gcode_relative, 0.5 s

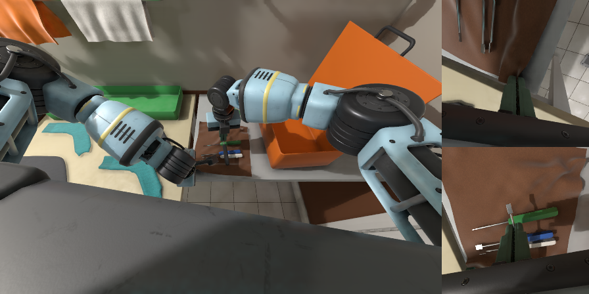R 525 59 835, -1 -1 -100, 29 -96 1, 2. L 385 152 798, 35 6 -93, -92 -17 -36, 2. Base. Head 9 57. Camera 179 11 1307, 53 9 -84, 16 -99 0

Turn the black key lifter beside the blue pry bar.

T1 G91 G1 X0.8 Y-3.2 Z-1.2 A0.2 B-0.6 C-19.2 S0.0
T2 G91 G1 X0.0 Y0.0 Z0.0 A0.0 B0.0 C0.0 S0.0
